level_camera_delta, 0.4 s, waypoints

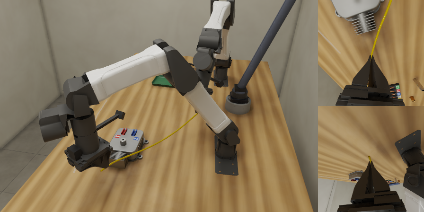R 137 534 875, -27 89 -36, 80 0 -60, 3. L -155 536 592, 1 100 2, 77 0 -64, 3. Camera 605, -1 51 86, 100 1 0

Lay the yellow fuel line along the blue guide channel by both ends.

R456456532497488502497 L503459497501473501497
